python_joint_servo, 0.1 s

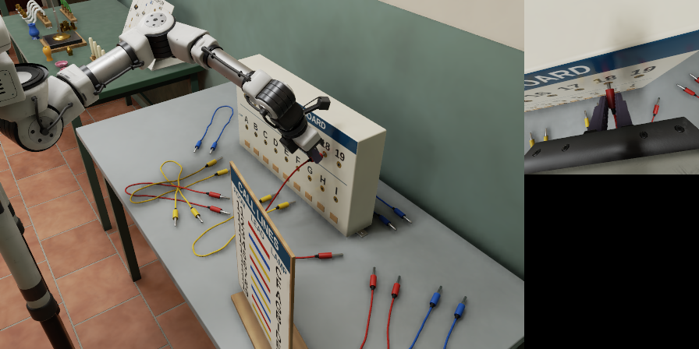R joints -14 106 99 97 -74 -75 -85, 793 -292 214, 51 0 -86, -2 -100 -1, 14. Torso joints 688. Base. Camera 153 -1014 885, 44 66 -60, 82 -57 -2
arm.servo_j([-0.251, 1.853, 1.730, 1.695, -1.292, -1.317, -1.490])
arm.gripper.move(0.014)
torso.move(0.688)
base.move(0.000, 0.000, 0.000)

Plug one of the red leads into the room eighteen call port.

arm.servo_j([-0.243, 1.841, 1.734, 1.654, -1.279, -1.301, -1.460])
arm.gripper.move(0.000)
